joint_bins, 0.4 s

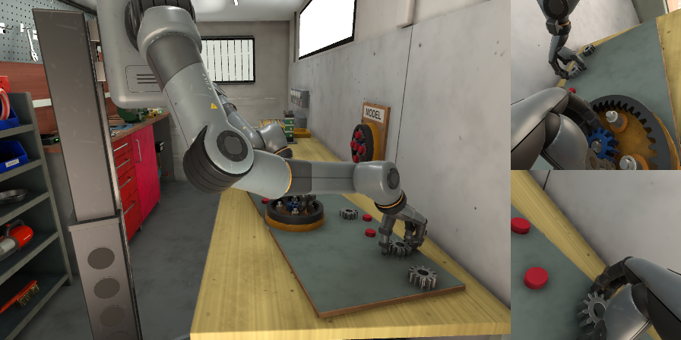R joints 2 39 -18 86 25 -43 22, 555 -389 879, 0 0 -100, 100 -4 0, 61, tips 17 8 123, 27 85 125, 6 85 124, -13 40 67. L joints 48 27 -89 98 26 -39 36, 421 -126 913, 0 0 -100, -43 91 0, 40, tips 17 -14 124, 26 -69 125, 6 -73 125, -14 -43 57. Torso joints 842. Base. Camera -20 -846 1278, 38 88 -29, 92 -40 -2

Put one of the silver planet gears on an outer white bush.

128 129 128 129 129 127 128 135 128 133 128 128 123 128 128 124 128 128 128 128 128 128 128 128 128 128 128 69 127 140 130 129 122 130 128 123 130 128 128 128 128 128 128 128
